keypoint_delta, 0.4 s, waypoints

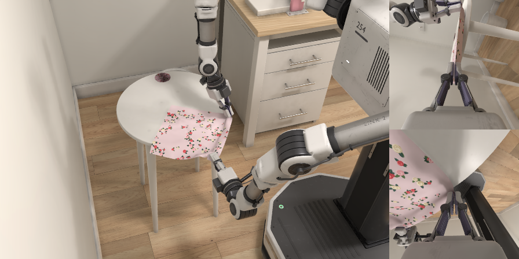R 128 1010 1137, 37 92 -11, 74 -22 64, 1. L 69 1026 923, -37 1 93, 16 99 5, 2. Camera 1662, 0 70 72, 100 0 0

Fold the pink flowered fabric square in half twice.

R501506498496501500502499506 L501503500501504500501495500
